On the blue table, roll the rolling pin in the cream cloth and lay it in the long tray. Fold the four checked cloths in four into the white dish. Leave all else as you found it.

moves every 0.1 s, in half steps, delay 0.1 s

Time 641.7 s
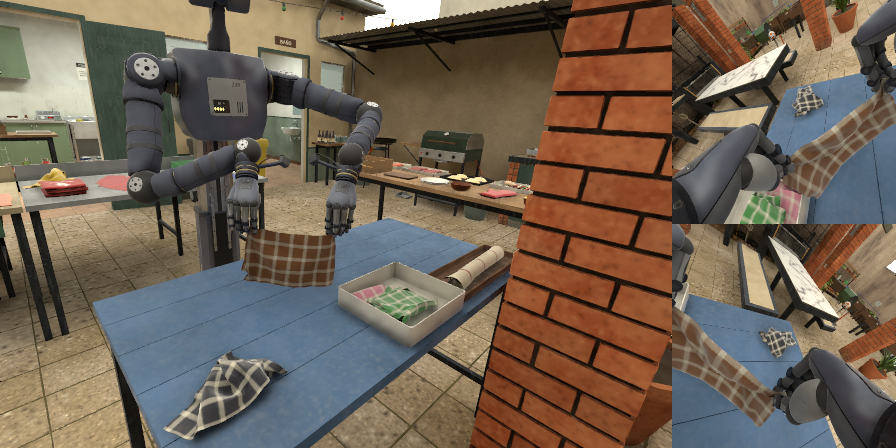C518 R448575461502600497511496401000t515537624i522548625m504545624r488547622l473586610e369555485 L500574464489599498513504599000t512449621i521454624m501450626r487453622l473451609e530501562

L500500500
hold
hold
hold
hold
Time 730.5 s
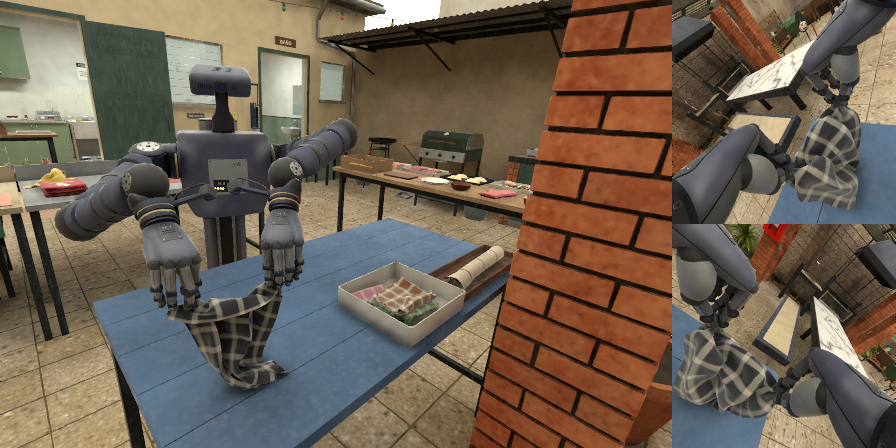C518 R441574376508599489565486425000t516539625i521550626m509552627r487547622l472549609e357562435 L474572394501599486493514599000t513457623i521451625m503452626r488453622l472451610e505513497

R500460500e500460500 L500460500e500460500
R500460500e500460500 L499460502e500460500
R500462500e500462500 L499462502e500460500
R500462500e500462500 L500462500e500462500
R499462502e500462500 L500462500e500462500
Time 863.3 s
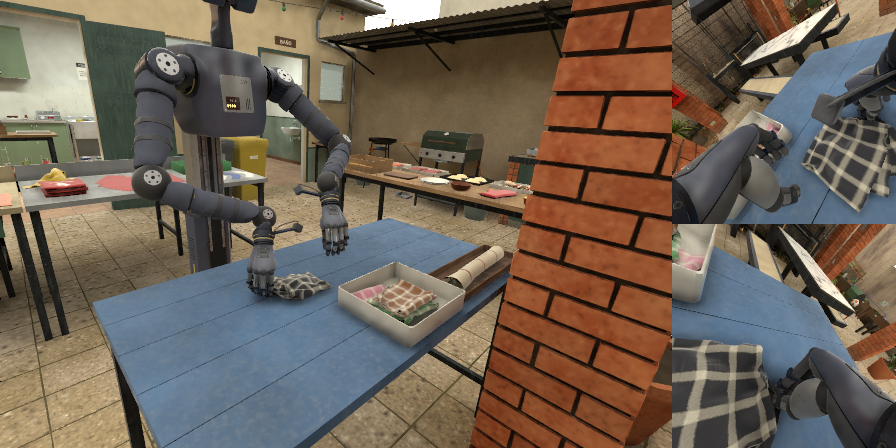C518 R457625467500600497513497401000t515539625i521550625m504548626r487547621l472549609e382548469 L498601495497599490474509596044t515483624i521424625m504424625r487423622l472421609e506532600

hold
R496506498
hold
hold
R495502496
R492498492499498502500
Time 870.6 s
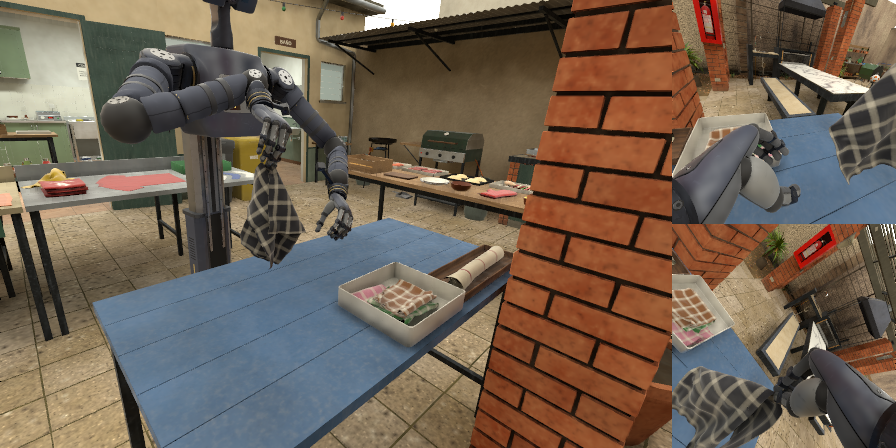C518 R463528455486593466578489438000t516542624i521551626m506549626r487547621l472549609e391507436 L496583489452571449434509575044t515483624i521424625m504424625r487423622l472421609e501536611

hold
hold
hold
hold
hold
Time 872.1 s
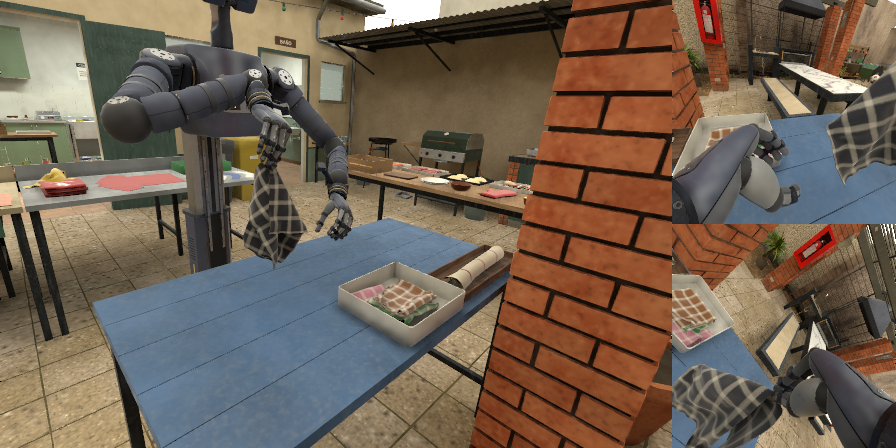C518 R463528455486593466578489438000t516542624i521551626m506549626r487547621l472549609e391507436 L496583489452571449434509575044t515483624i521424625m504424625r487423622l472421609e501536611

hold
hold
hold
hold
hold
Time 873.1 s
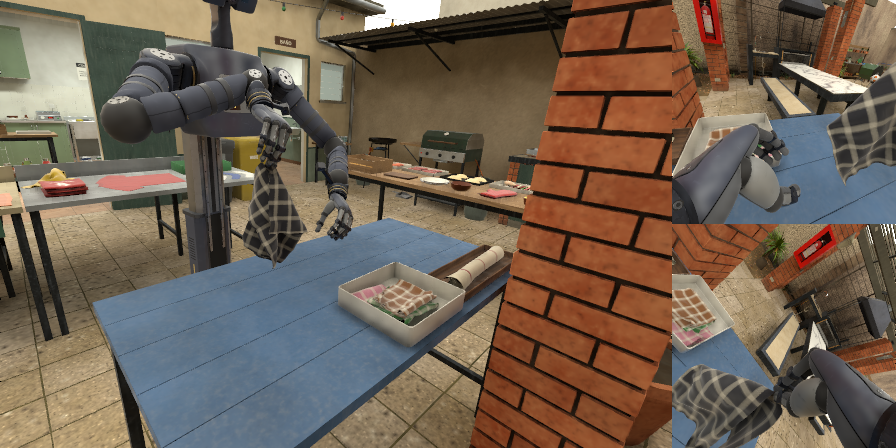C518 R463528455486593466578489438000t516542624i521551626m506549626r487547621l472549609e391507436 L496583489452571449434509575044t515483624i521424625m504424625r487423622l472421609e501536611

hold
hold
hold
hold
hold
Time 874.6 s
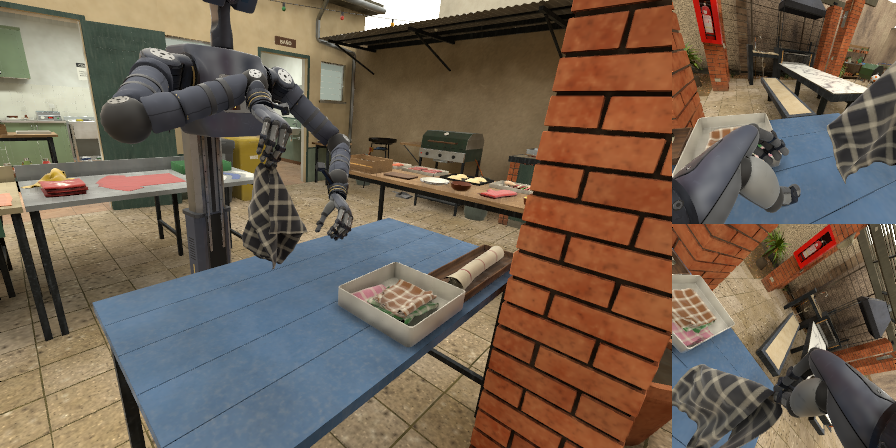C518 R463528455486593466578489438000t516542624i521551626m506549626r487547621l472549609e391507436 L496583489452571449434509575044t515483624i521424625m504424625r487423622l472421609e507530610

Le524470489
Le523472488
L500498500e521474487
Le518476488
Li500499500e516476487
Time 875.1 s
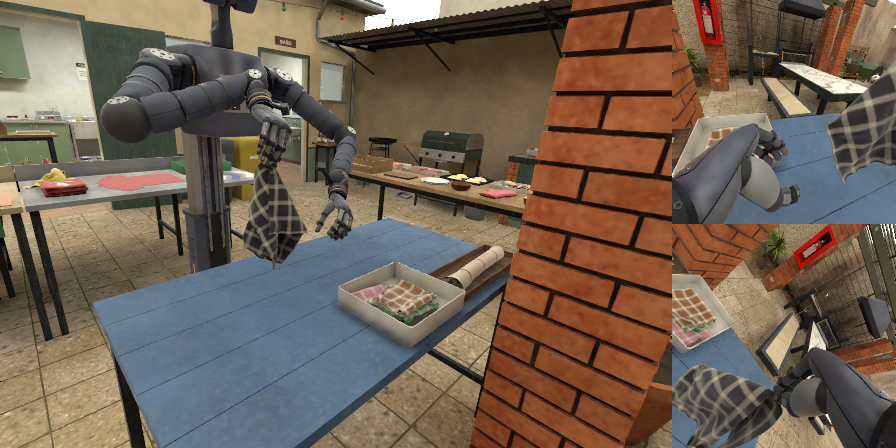C518 R463528455486593466578489438000t516542624i521551626m506549626r487547621l472549609e391507436 L496583489452571449434509575044t515483624i521424625m504424625r487423622l472421609e512523606

L499500502499500502500t500507500i500493500m500493500r500493500l501496500
R500500500501502498500 L498498504499498502500
R503498499501504498500 L499498508498494504500t500505500m500495500l500496500
R505498498501508498500 L496496514497490503500l499497500
R509498495502512496500e512488498 L496496520496486505500
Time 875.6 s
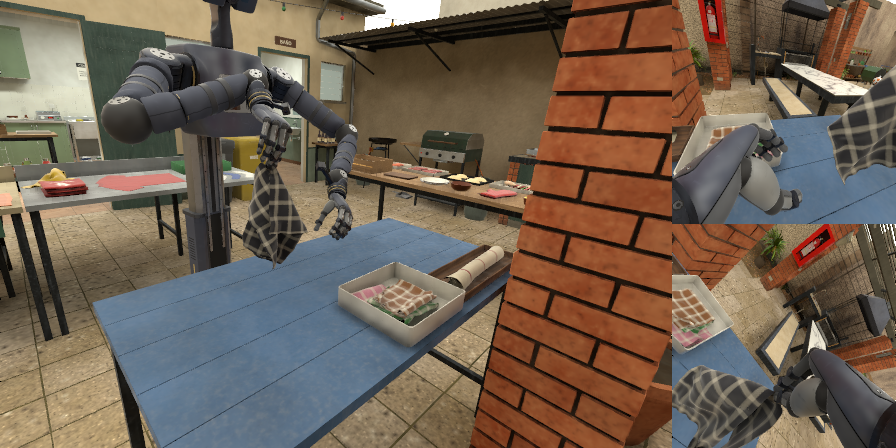C518 R464528454486594467575489435000t516542624i521551626m506549626r487547621l472549609e392508437 L496583491453569446431509572057t515489625i521417625m504417625r487417622l473416609e511524609

R510498496502514496500e515480495 L496492524495484507500
R511496494502514496500e519476497 L496492524495482507500e470528540
R513496495502516496500e519468495 L494494524495480507500e467528538
R513498495502516496500e520462493 L494492524493480506500e463530536
R513498495502516496500e519464495 L493492521493480506500
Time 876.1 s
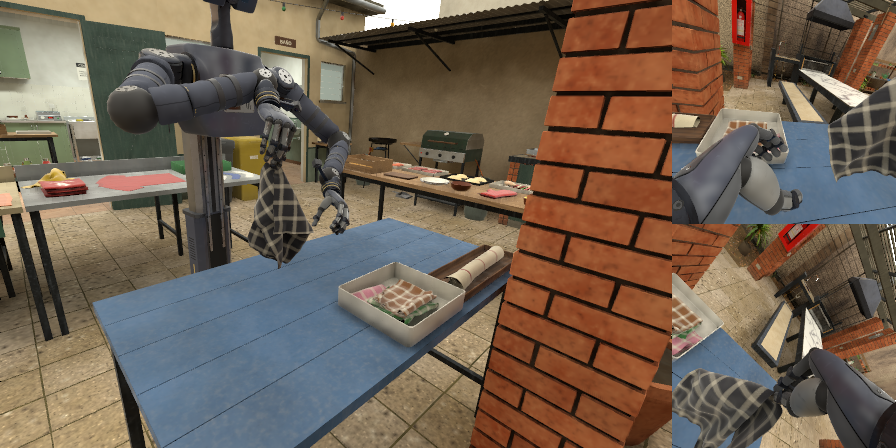C518 R467528453485595471564487424000t516542624i521552626m506549626r487547621l472549609e397500435 L495580498460563433418508557057t515489625i521417625m504417625r487416622l472415609e503532620

R514496497502516494500e519468497 L493494517492482508500
R514496497502516494500e520470500 L494494515494482508500
R515498495502516494500e520468500 L492492514495480507500
R515498495502518496500e522468500 L492492509494480504500
R515498495502520496500e526468505 L490494509494482504500
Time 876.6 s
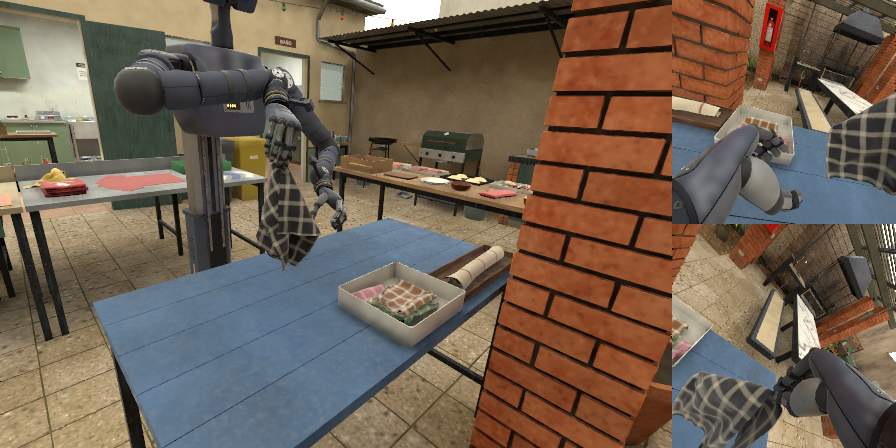C518 R471527452485596475551486415000t516542624i521552626m506549626r487547621l472549609e402491435 L494578501469557424409505542057t515489625i521417625m504417625r487416622l472415609e492539626

R517496496500520496500e526464505 L490492509494482504500
R519496497500520496500e529464508 L491492507494482504500
R520496500502520496500e532466511 L491492507495482502500
R522498500502520496500e528468510 L491492505495482502500
R521498502500520496500e529472512 L491492505495480502500
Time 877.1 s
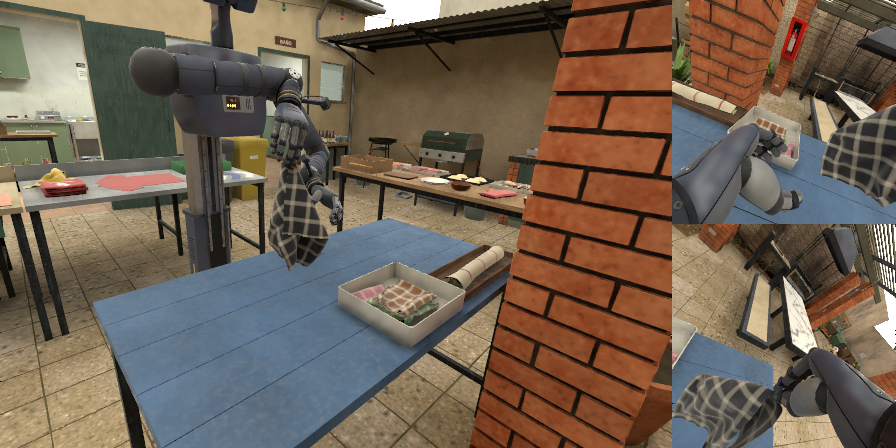C518 R477526451484597479531485406000t516543624i521552626m506549626r487547621l472549609e410482437 L492576503482552417403504523057t515489625i521417625m504417625r487416622l472415609e482546629

R521496502500520496500e532472516 L491492505495480502500
R523496501500520494500e532478518 L491492505495482502500
R523498501500522494500e530482517 L490494502495482502500
R523498503502522496500e531480520 L491494501495482502500
R523498503502520496500e529484519 L493496501495482502500
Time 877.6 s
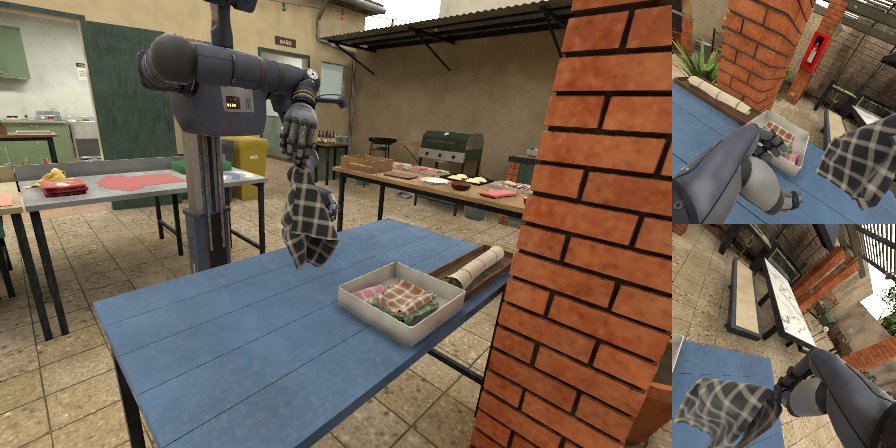C518 R483526452485597483511484402000t516543624i521552626m506549626r487547621l472549609e419475442 L490574504496548412400503506057t515489625i521417625m504417625r487416622l472415609e470551627

R523498501500520496500e528486521 L494496500495482502500e457520488
R523500503500520496500e531482524 L494496498495484502500
R524500504500520496500e529488523 L494496498495488502500
R526498505499520497500e532488527 L494494498497490501500
R526500506497520497500e533488529 L495496496498490499500
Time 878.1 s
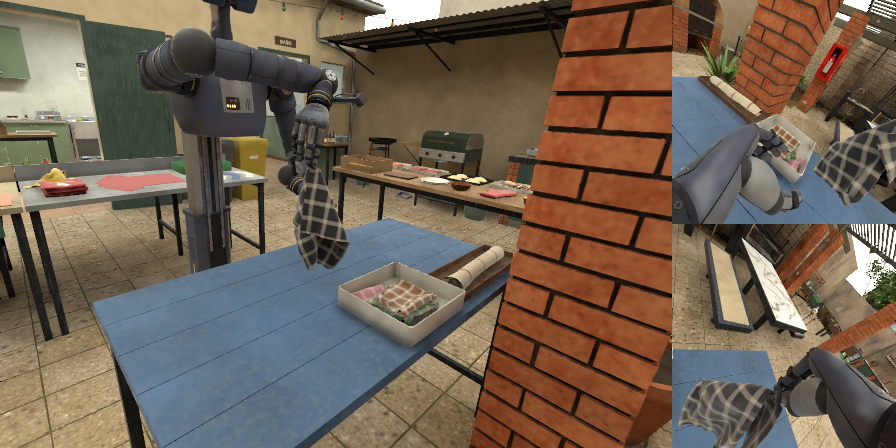C518 R490526453485598485491484402000t516543624i521552626m506549626r487547621l472549609e428472448 L489572503507544411400501492057t515489625i521417625m504417625r487416622l472415609e461555624

R526500506497522497500e531490530 L493498495497492501500
R526498506500522496500e529492530 L493498495497492501500
R526498506500520496500e532490533 L493496495497490501500
R526500506497520497500e531494535 L492498494499490502500
R524500506497518497500e531496535 L492498494500492500500
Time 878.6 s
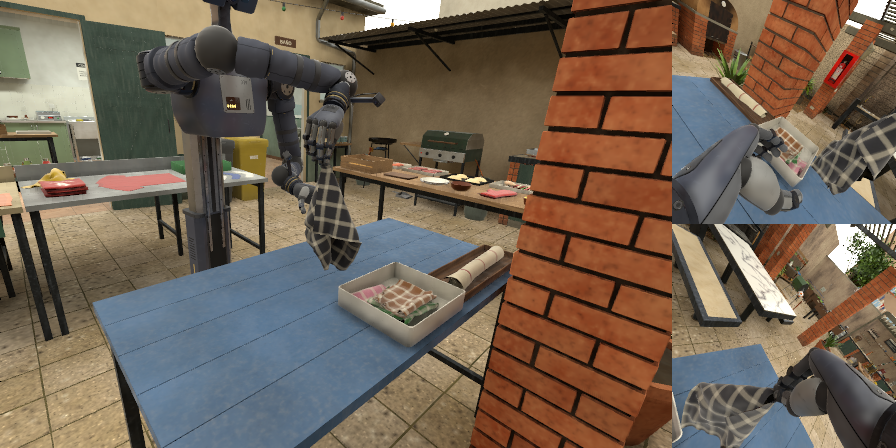C518 R497526455485598486471483406000t516544624i521552626m506548626r487547621l472549609e437469457 L487571502515543411401500484057t515489625i521417625m504417625r487416622l472415609e455558620

R519500506499514497500e523498527 L493500495498494499500
R514498504499510497500e516496520 L495500496498496499500
R508500501499508497500e512498514
R504500502e507494509 L498500499500498500500
Re501496503
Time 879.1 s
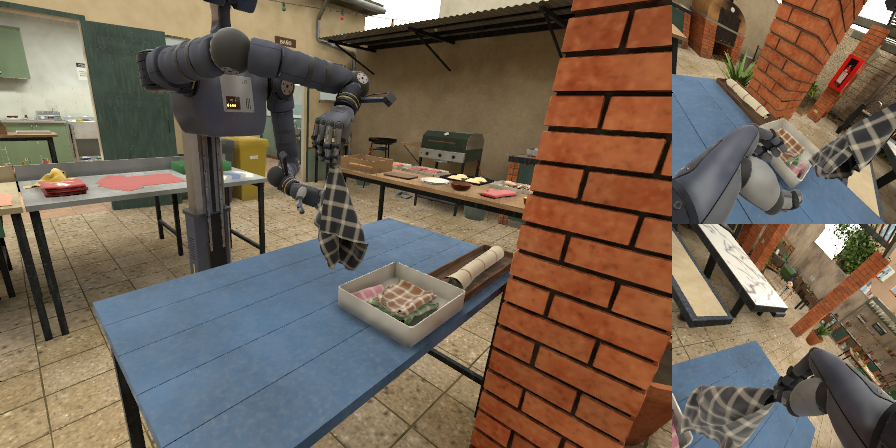C518 R500526455486598487464483408000t516544624i521552626m506548626r487547621l472549609e441468463 L487571501517542411402500481057t515489625i521417625m504417625r487416622l472415609e452558618

hold
hold
hold
R500500500
hold
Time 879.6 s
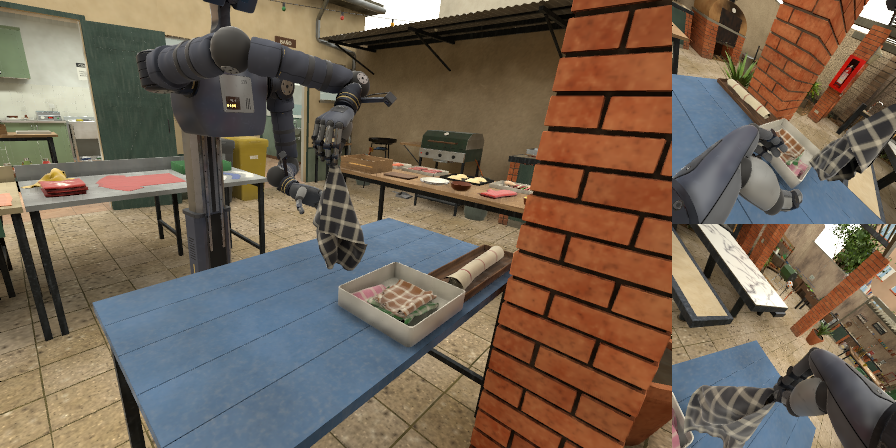C518 R500526455486598487464483408000t516544624i521552626m506548626r487547621l472549609e440468462 L487572501518542411402500481057t515489625i521417625m504417625r487416622l472415609e452558618

hold
hold
hold
hold
hold
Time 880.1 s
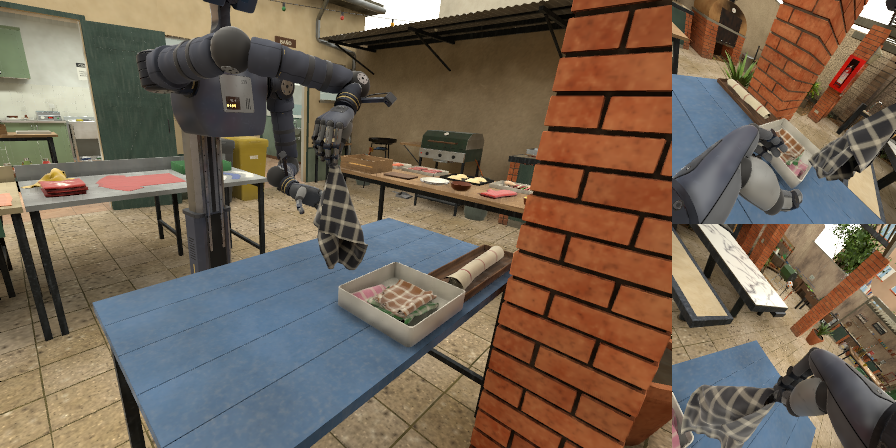C518 R500526455486598487464483408000t516544624i521552626m506548626r487547621l472549609e441468463 L487572501518542411402500481057t515489625i521417625m504417625r487416622l472415609e452558618

hold
hold
hold
hold
L500498496
L499498491
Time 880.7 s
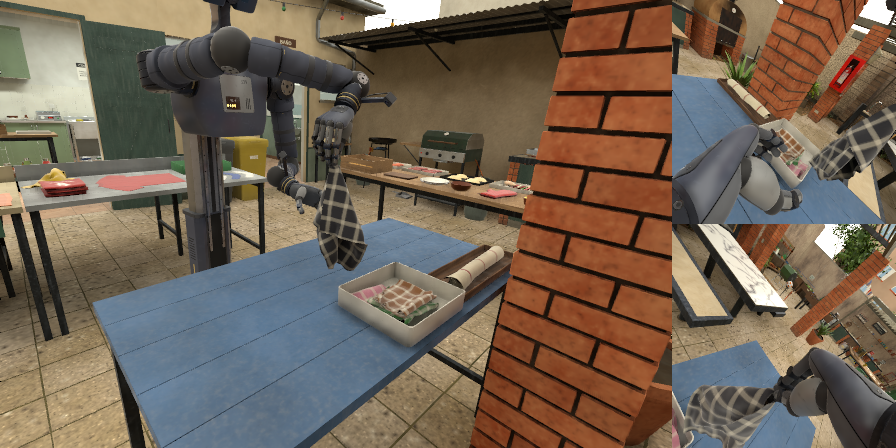C518 R500526455486598487464483408000t516544624i521552626m506548626r487547621l472549609e441468463 L487571500518542411402500481057t515489625i521417625m504417625r487416622l472415609e452558618

L501498483500498500500
L502498475500494500500
L501498466500494500500
L503498458498494499500
L505500457498492499500
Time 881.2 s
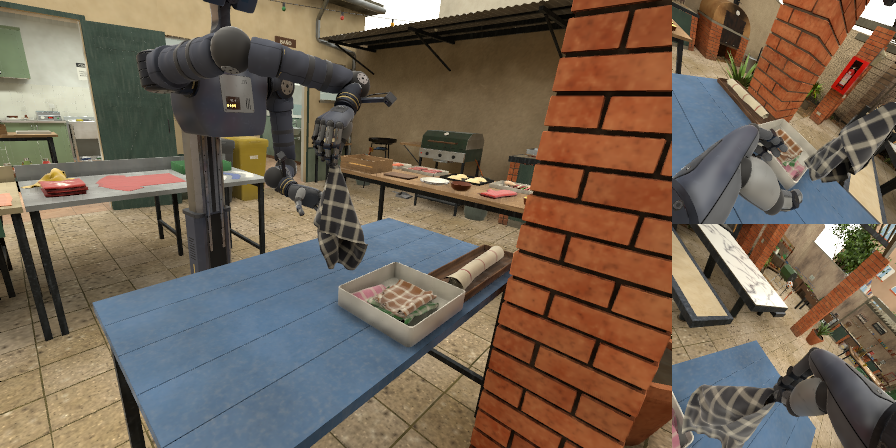C518 R500526455486598487464483408000t516544624i521552626m506548626r487547621l472549609e441468463 L487571493521541412403500476057t515489625i521417625m504417625r487416622l472415609e449560609

L508500460500492500500
L508500460500492500500
L510500461498492499500
L511506463500492500500e502498453
L513512464500492500500e507496453
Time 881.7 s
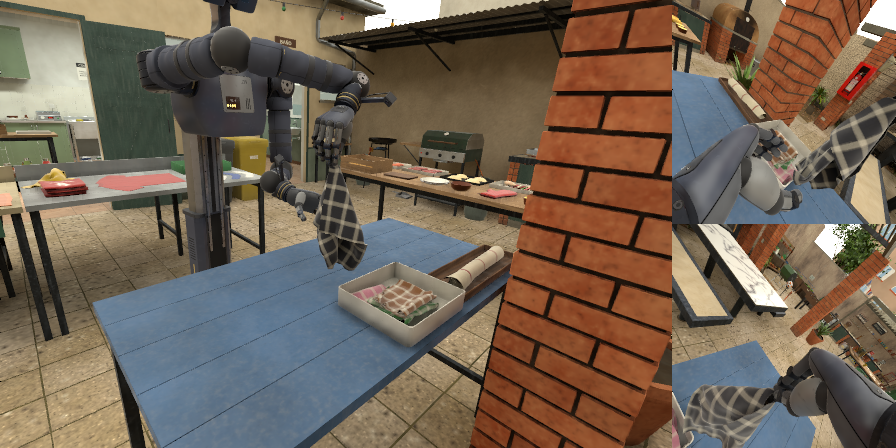C518 R500526455486598487464483408000t516544624i521552626m506548626r487547621l472549609e441468463 L490572482529541413405500469057t515489625i521417625m504417625r487416622l472415609e448560595

L513518464500492500500e515494454
L511520463499492502500e528492453
L514518462e536490457
L515516465e538488462
L512514472e530488469
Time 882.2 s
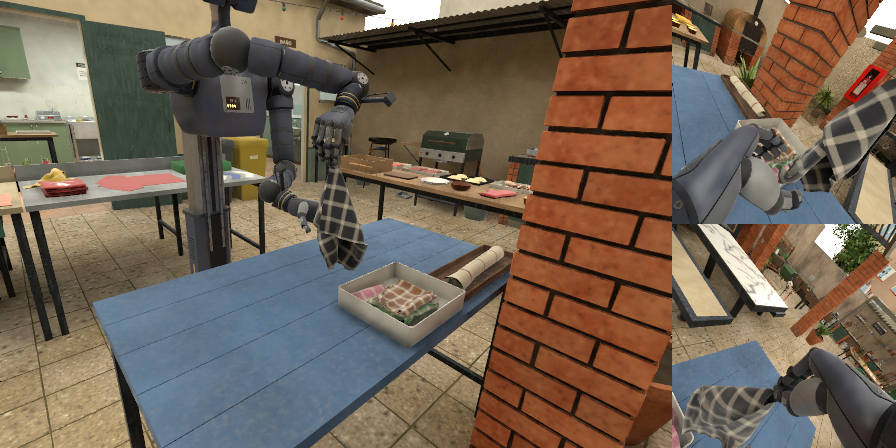C518 R500526455486598487464483408000t516544624i521552626m506548626r487547621l472549609e441468463 L494577471533540415407499464057t515489625i521417625m504417625r487416622l472415609e455558583

L509512478e524490475
L506508485e519492482
L503504493e515494489
L502502496
L500500500
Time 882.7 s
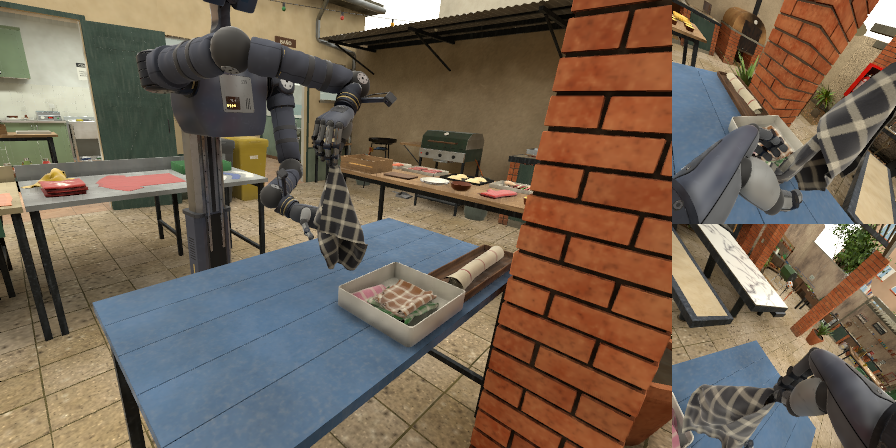C518 R500526455486598487464483408000t516544624i521552626m506548626r487547621l472549609e441468463 L495579468533541415407499464057t515489625i521417625m504417625r487416622l472415609e460556578

hold
hold
L501498498t500496500i500504500m500504500r500504500l500504500e508498497
L501496498501500498500t500495500i500505500m500505500r500505500l500505500e515496495
L503496497t500495500i500505500m500505500r500505500l500505500e516494494
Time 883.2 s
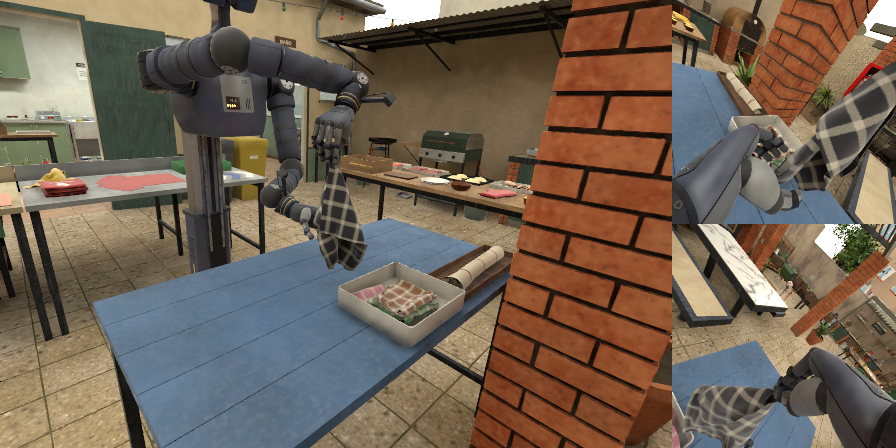C518 R500526455486598487464483408000t516544624i521552626m506548626r487547621l472549609e441468463 L496578467533541415407500464050t515486625i521421625m504421625r487420622l472419609e461555578

L503496499t500496500i500505500m500505500r500505500l500505500e515494495
R500500500 L502496501500498500500t500496500i500505500m500505500r500506500l500505500e510498496
L500498500t500496500i500505500m500505500r500506500l500505500e503500497
Lt500496500i500505500m500504500r500506500l500505500
Lt500496500i500505500m500504500r500506500l500505500
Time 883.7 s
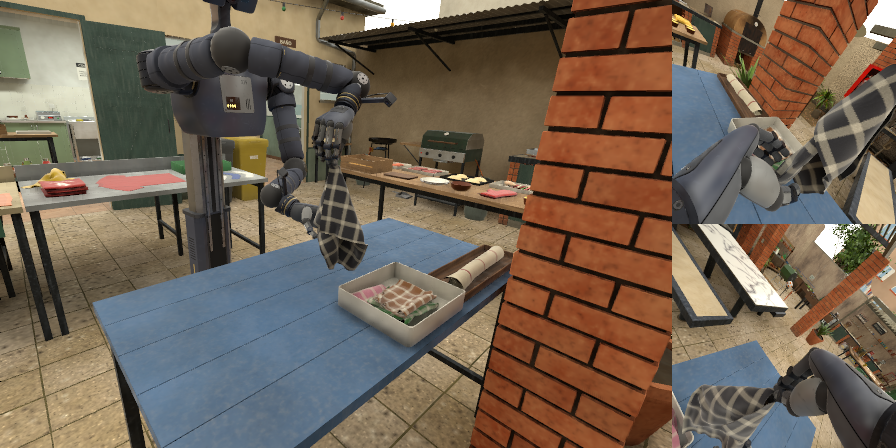C518 R500526455486598487464483408000t516544624i521552626m506548626r487547621l472549609e441468463 L496578467534541415407500463038t515480625i521428625m504428625r487428622l472426609e463554577

Lt500495500i500505500m500504500r500506500l500505500
Lt500495500i500505500m500504500r500506500l500505500
Lt500495500i500505500m500504500r500506500l500505500
Lt500495500i500505500m500504500r500506500l500505500
Lt500495500i500506500m500504500r500506500l500505500
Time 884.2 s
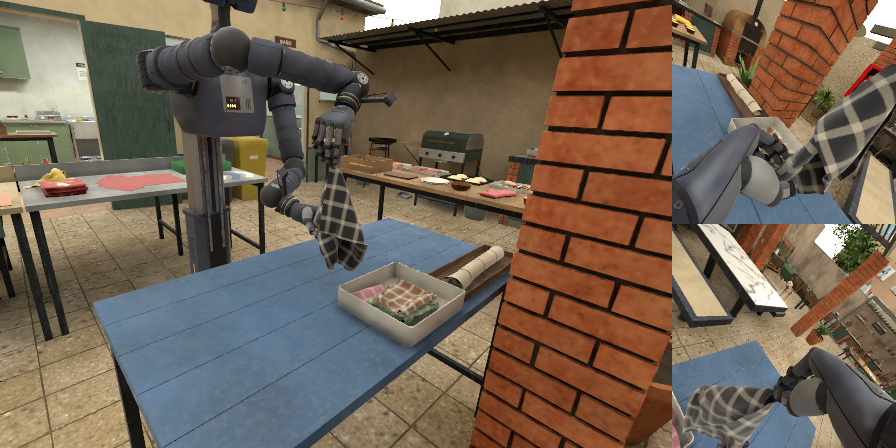C518 R500526455486598487464483408000t516544624i521552626m506548626r487547621l472549609e441468463 L496578467534541415407500463023t515473625i521436626m504434625r487438622l472434609e463554577

Lt500495500i500506500m500504500r500506499l500505500
Lt500495500i500506500m500504500r500506499l500505500
Lt500495500i500506500m500504500r500506500l500505500
Lt500494500i500506500m500505500r500505500l500505500
Lt500494499i500506499m500505500r500505500l500505500
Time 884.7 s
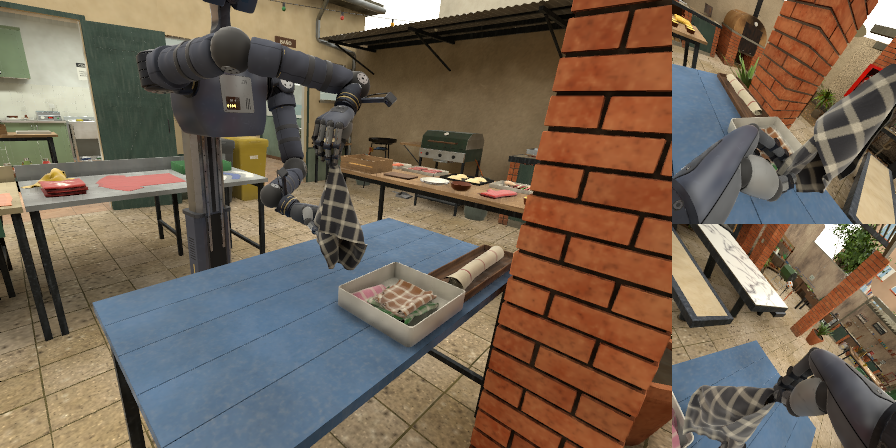C518 R500526455486598487464483408000t516544624i521552626m506548626r487547621l472549609e441468463 L496578467534541415407500463008t515465625i521445626m504441625r487447622l472443609e463554577

Lt500494500i500506499m500505500r500506500l500505500
Lt500495500i500505499m500505500l500506500
Lt500494500i500505499m500505500l500505500
Lt500492499m500505500
Lt500496499m500506500
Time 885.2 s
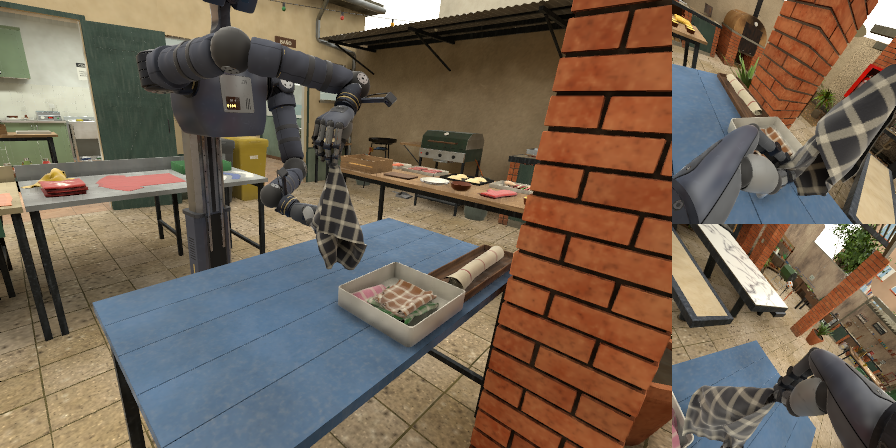C518 R500526455486598487464483408000t516544624i521552626m506548626r487547621l472549609e441468463 L496578467534541415407500463000t516462626i521448626m504447626r487453622l472450609e463554577

Li500503499m500507499
Lt501480493i499512496m500505497
Lt503464484i498519492m501508494
Lt505454474i496525487m501511492
hold
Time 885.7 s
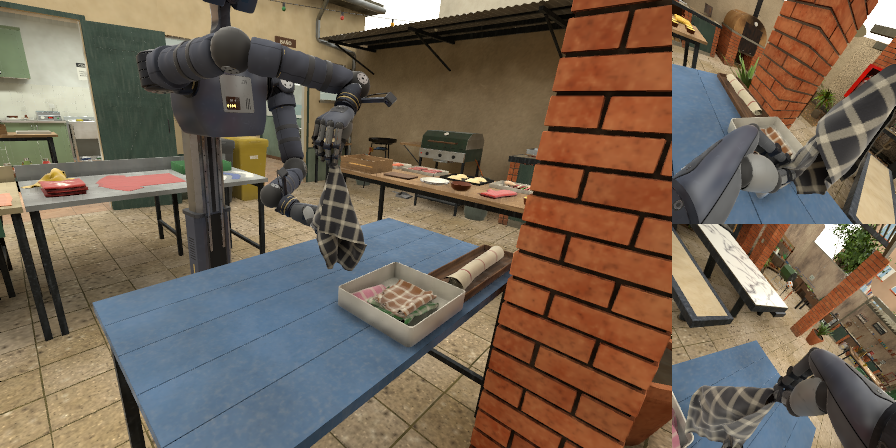C518 R500526455486598487464483408000t516544624i521552626m506548626r487547621l472549609e441468463 L496578467534541415407500463000t515461626i521448626m503450625r487453622l472451609e463554577

Lt506456475
Lm503508496
hold
hold
L500498500500502500500i495527487m500509495
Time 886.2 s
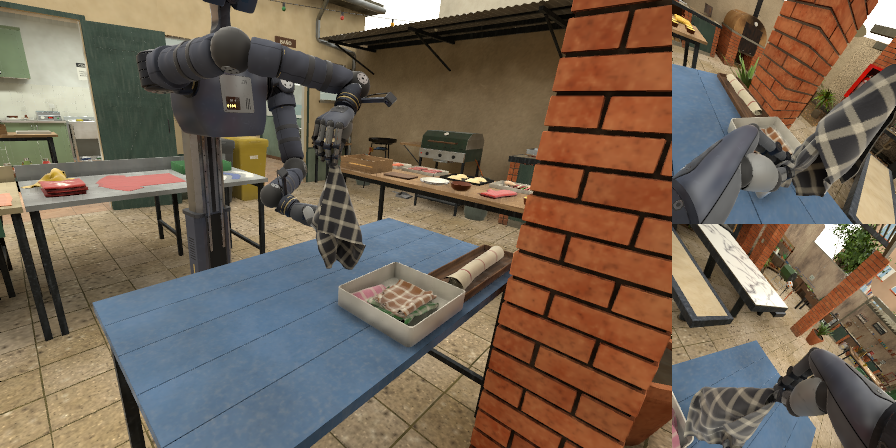C518 R500526455486598487464483408000t516544624i521552626m506548626r487547621l472549609e441468463 L496578467534541415407500463000t517458625i523446627m506451624r487453622l472451609e463554577

R496500500502498501500e498488499 L501498503502504501500
R493498501502496501500e493484495 L503498503503508499500
R491496501500494500500e489482491 L506496507503512499500
R486498503500490500500e488480488 L507492509504516500500
R484500502502488501500e484476487 L506490511504520502500
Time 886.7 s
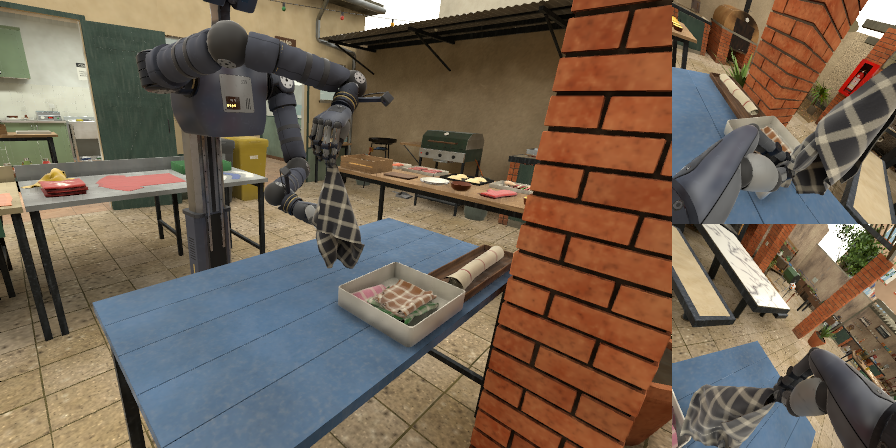C518 R498526456487598487469483406000t516544624i521552626m506548626r487547621l472549609e438464461 L497577468526543414404501472000t516458625i523446627m505451624r487453622l472451609e467554582

R484500502502488501500e484478487 L508492512504522502500
R483500504502486501500e482478486 L510492513506522500500
R483498504502486501500 L509492510506522500500
R481498503502488501500 L509492510504520500500
R484498502502488501500 L509492510504520500500
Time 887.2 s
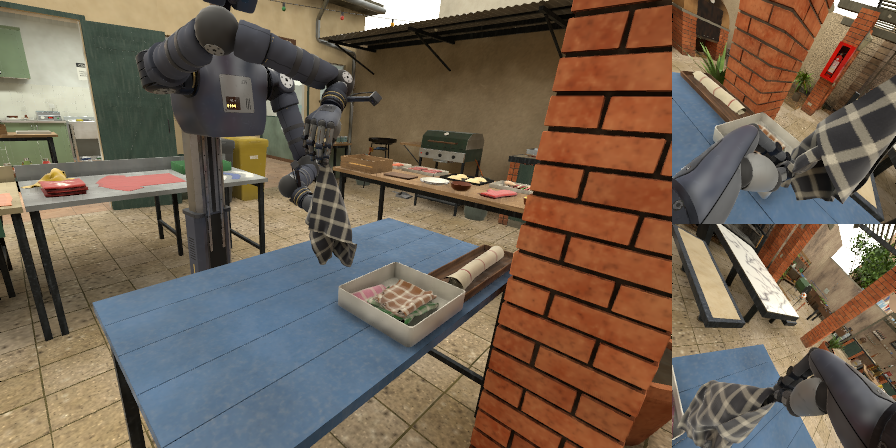C518 R493526456488598487482485403000t516544624i521552626m506548626r487547621l472549609e434459457 L499575472506548412400502494000t516458625i523446627m505451624r487453622l472451609e477553591

R484500502502488501500 L509494510506522500500
R483500504502488501500 L511494509506522502500
R485500505502486501500 L511492509504522502500
R485500505500486500500 L509492508504522500500
R483498504501488498500t505536478 L511494509506520500500
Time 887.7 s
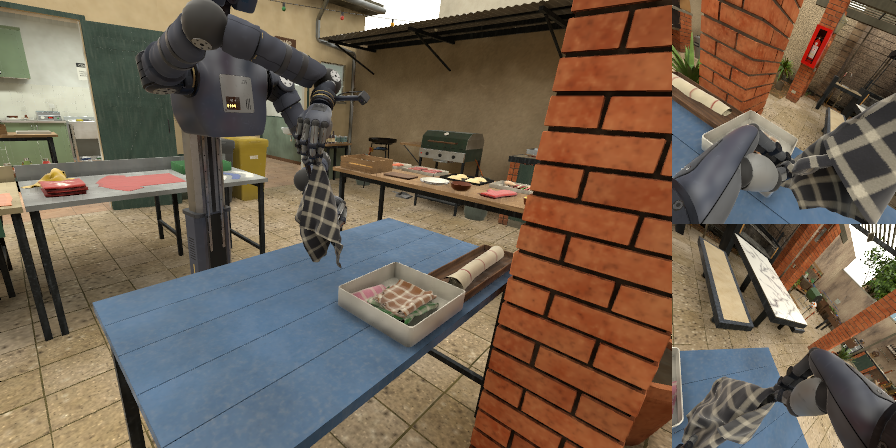C518 R489526457489598486493486401000t516545624i521552626m506548626r487547621l472549609e429457452 L501573474489552415401501513000t516458625i523446627m505451624r487453622l472451609e488547598

R483500504503490499500 L511494509508520497500e546468515
R485502505502490501500 L511492509509518495500e547466513
R485504505500490500500 L511492509511518494500
R485504505501492498500 L511494509511518494500
R485506505503492499500 L511492509509518493500
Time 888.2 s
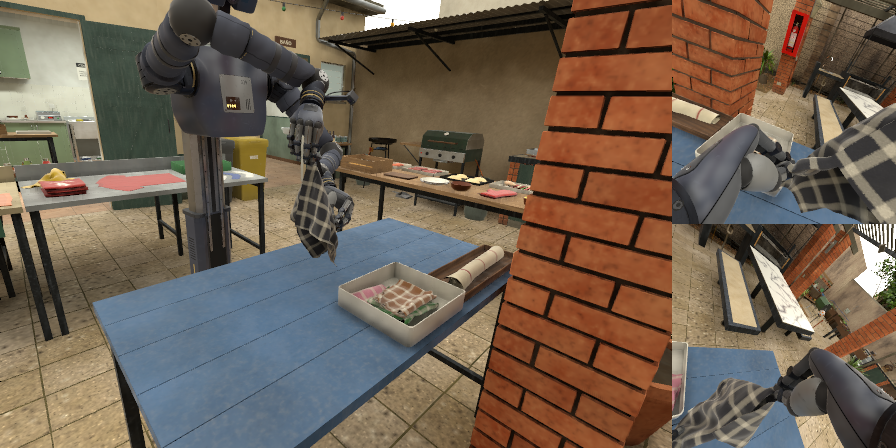C518 R485526458492599487503487401000t516545623i522552626m506548626r487547621l472549609e424457449 L503572477477560423405503530000t516458625i523446627m505451625r487453622l472451609e500539601

R485508505502492501500 L511492509511518494500
R484510506500492500500 L513492510511518494500
R486512507501490498500e490496493 L513494510512518492500
R487512505503490499500 L511494509512518492500
R485512505503492499500 L513492510509518493500
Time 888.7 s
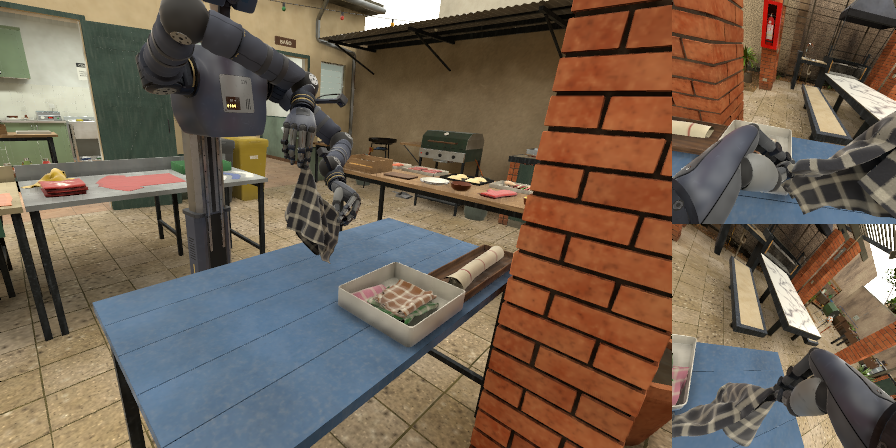C518 R481529460493599487511488401000t516545623i522552626m506548626r487547621l472549609e421456447 L506570480470569434412505546000t516458625i523446627m505451624r487453622l472451609e509528602

R484514506501492498500 L511494509509518493500
R484514506500492500500 L509494508511518494500
R485516505500492500500 L508492506511518494500
R487518505503490499500 L510494507512516492500
R486518507503490499500 L508494506512516492500
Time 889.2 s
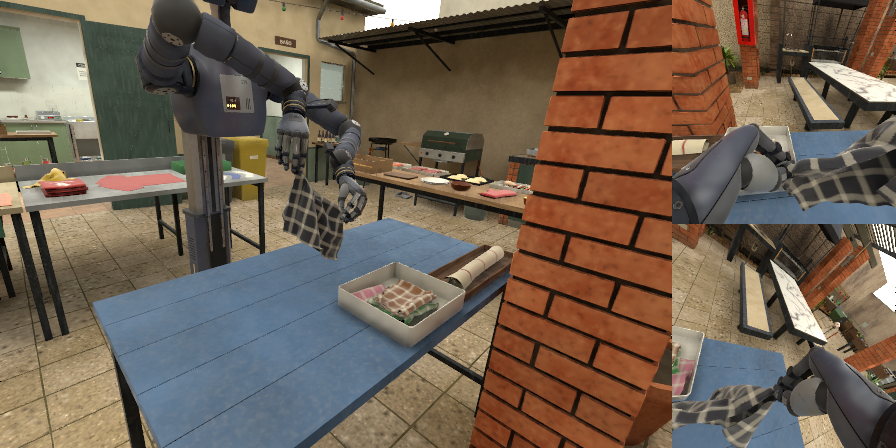C518 R477534462496599488520489403000t516545623i522552626m506548626r487547621l472549609e418458444 L509569482464578449422505562000t516458625i523446627m505451624r487453622l472451609e517516601

R485516505501492498500 L507494505511518494500e525446487
R484516506501492498500 L505494504511518494500e523444486
R486516507502492501500 L505494504510518491500
R486518507502492501500 L503494503509516489500
R484518506501492498500 L501494503509514489500
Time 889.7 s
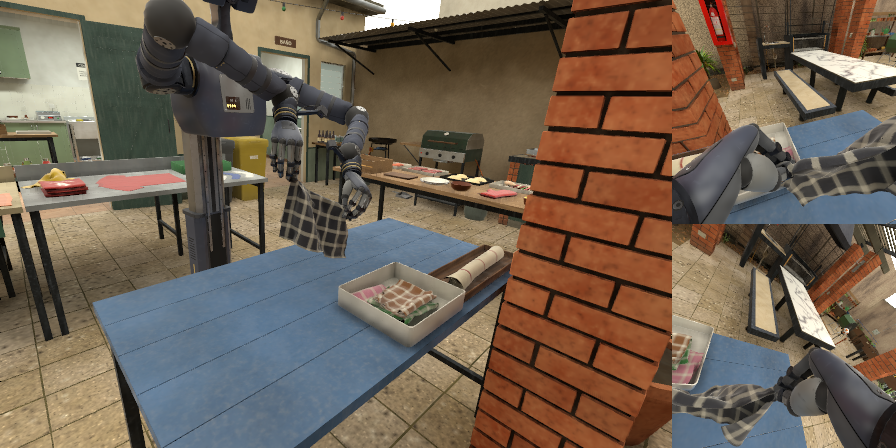C518 R474538463497599489526490404000t516545623i522552626m506548626r487547621l472549609e416460442 L511568484464585461432505573000t516458625i523446627m505451624r487453622l472451609e522503597

R485518505501494498500 L499494502510514487500
R487520505503494499500 L499494502509514484500
R486522507503494499500 L497494501507512483500
R484522506501494498500 L497494503507512483500
R484524506501494498500 L497496503509514484500
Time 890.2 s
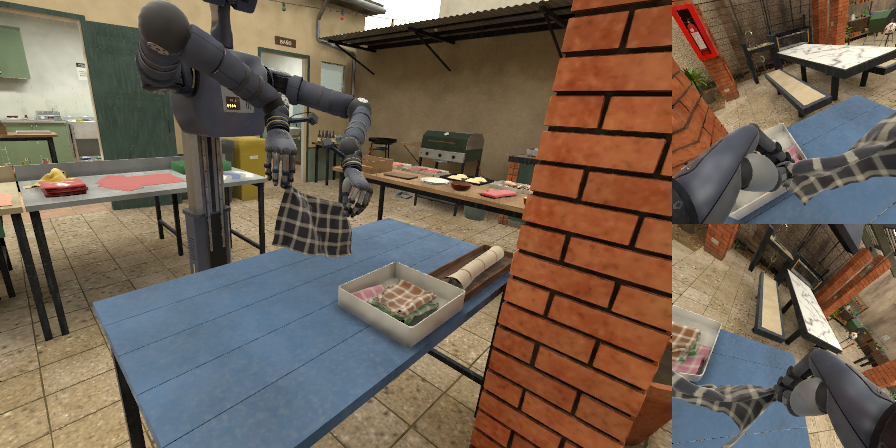C518 R470544465499599490532491406000t516545623i522552626m505548626r487547621l472549609e414463440 L511567485472592472443508582000t516458625i523446627m505451624r487453622l472451609e524497593

R486526507503494499500 L497494503509514484500
R486526507503494499500 L497496503508512486500e504472486
R486528507500494500500 L496496505508512486500
R484530506500494500500 L496494505509514484500
R486528507503494499500 L494496504509514484500
